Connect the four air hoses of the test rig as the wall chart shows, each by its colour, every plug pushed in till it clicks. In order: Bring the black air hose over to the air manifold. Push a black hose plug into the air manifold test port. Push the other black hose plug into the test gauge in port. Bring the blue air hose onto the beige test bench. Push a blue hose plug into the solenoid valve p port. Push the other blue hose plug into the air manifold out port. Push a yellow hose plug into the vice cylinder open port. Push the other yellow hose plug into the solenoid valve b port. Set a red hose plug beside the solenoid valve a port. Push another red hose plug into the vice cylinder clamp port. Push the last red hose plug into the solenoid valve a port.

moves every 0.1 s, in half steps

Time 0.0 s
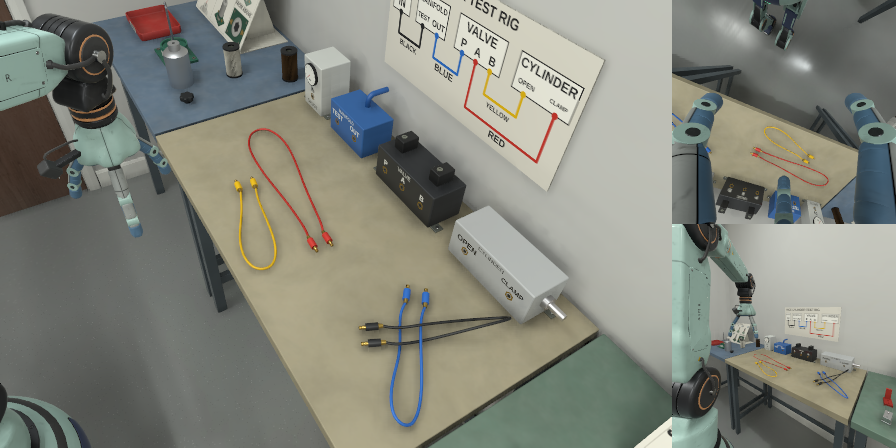C546 R419643404500600499456501590142t500418647i571541647m429541647e384568325

hold
B501501500
B504504500
B508509500
B512514500
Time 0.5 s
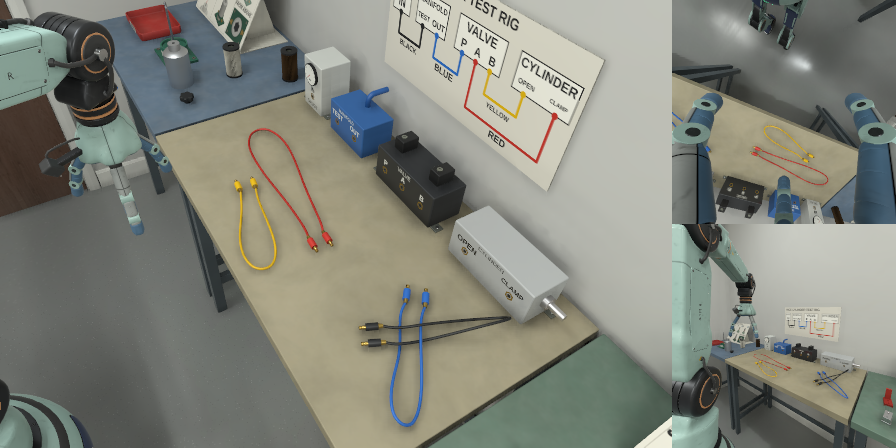C546 R420643406500600499456501590142t500418647i571541647m429541647e385568328

B515518500
B519521499
B522524499
B525528500
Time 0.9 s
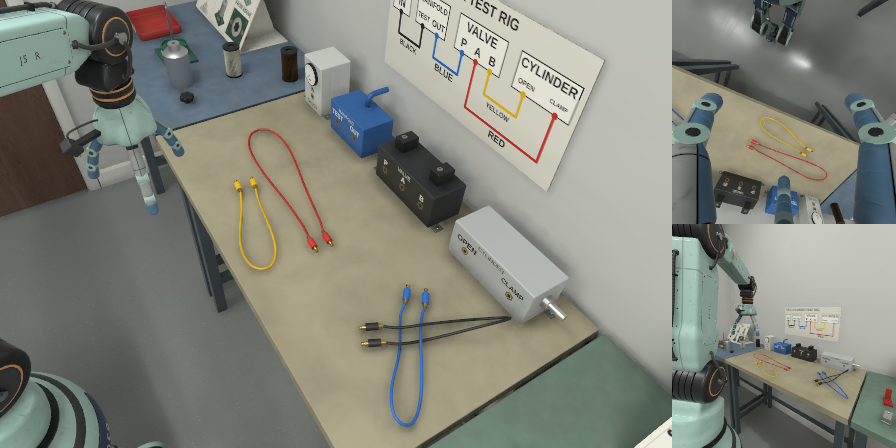C546 R423643417500600499457501590142t500418647i571541647m429541647e388568339

B527531500
B529533499
B531535499
B532536500
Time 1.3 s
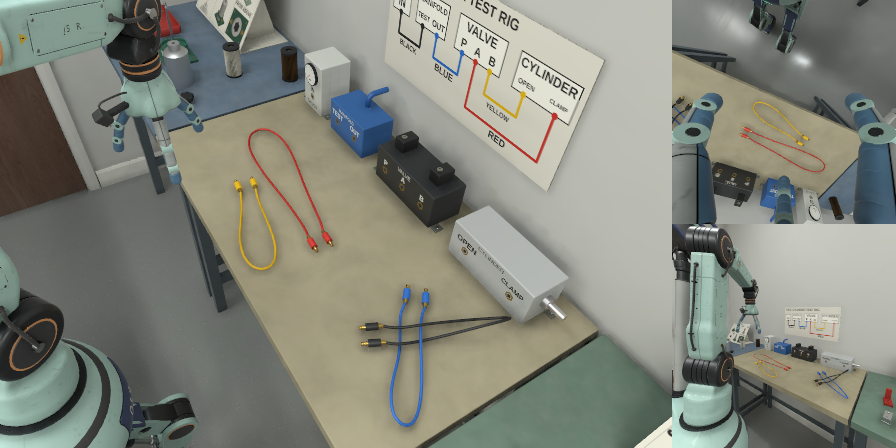C546 R428643436500600499457501590142t500418647i571541647m429541647e393568358

B533537500
B533537499
B532537499
B532536500
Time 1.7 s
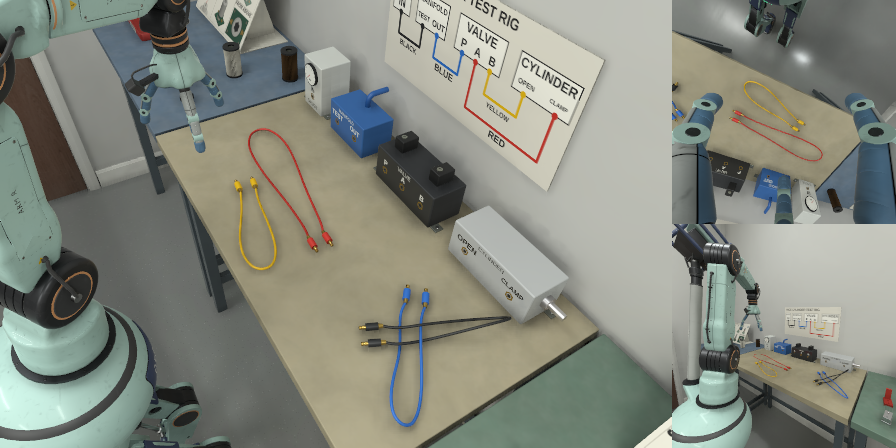C546 R435643457500600499457501590142t500418647i571541647m429541647e399568379

B531535500
B530534499
B528531499
B526529500
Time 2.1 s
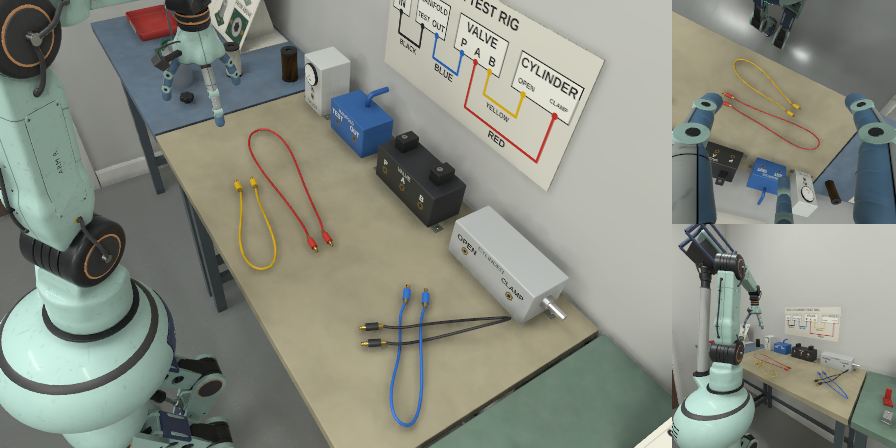C546 R440643476500600499457501590142t500418647i571541647m429541647e405568398

B522525500
B519522499
B516518499
B512514500
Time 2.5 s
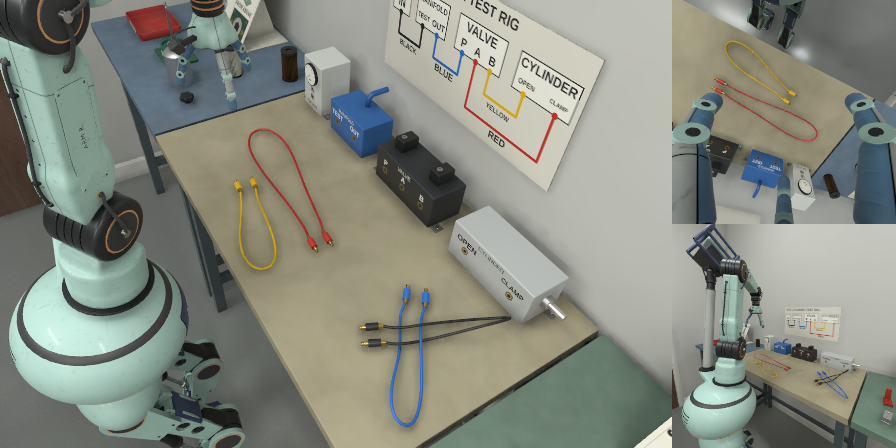C546 R444643489500600499457501590142t500418647i571541647m429541647e408568411

B509510500
B505505500
hold
hold
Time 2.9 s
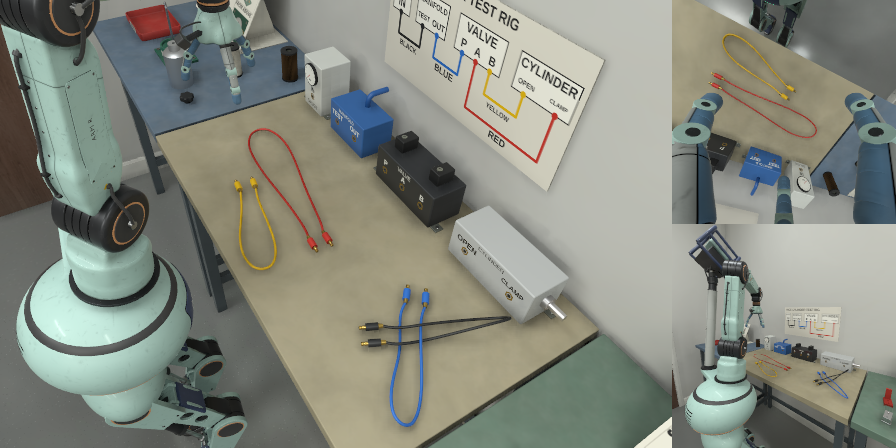C546 R445643493500600499457501590142t500418647i571541647m429541647e410568414

hold
hold
hold
hold
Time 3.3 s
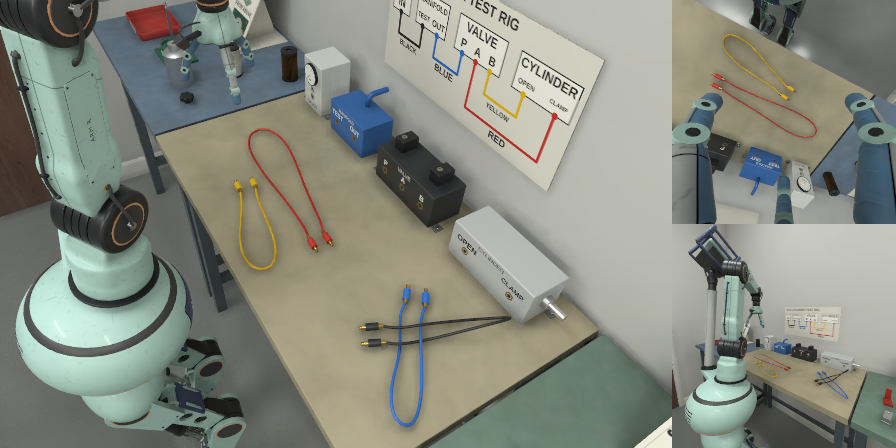C546 R445643492500600499457501590142t500418647i571541647m429541647e410568414

hold
R517506488500506500500t500509500i492496500m508496500
R538512474503512501500t500512500i490494500m510494500
R556518461503518501500t500511500i490494500m510494500
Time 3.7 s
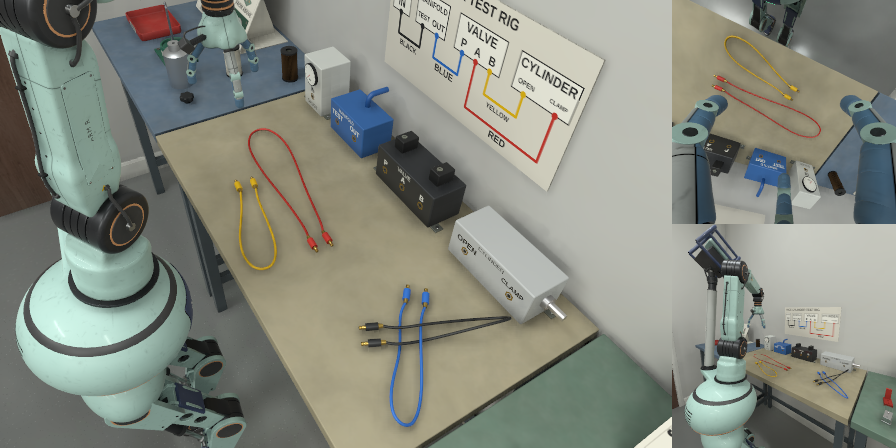C546 R449644490500600500461500592132t500426647i564537647m436537647e409568414

R568522453502522499500t500508499i491495499m509495499
R575524448500526500500t500506500i491495500m509495500
R582526444500528500500t500505500i491495500m509495500
R584530443499526498500t500506500i490494500m510494500
